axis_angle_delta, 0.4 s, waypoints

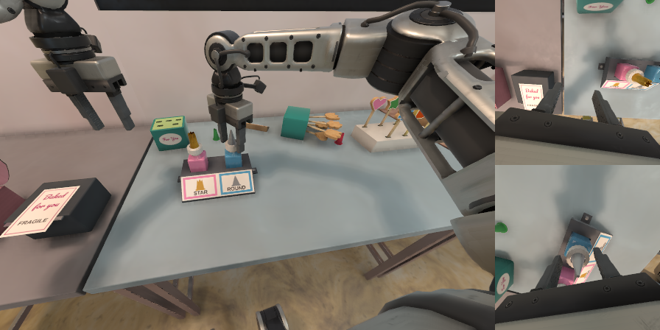R 495 -86 119, 0 0 -100, -88 -48 0, 59. L 515 170 204, 0 0 -100, -28 -96 0, 59. Base. Head -16 42. Camera 120 -23 378, 71 -20 -67, -27 -96 0

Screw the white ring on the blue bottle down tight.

right position: -0.1 0.0 2.6
left position: 0.0 0.0 0.0
base: 0.0 0.0 0.0
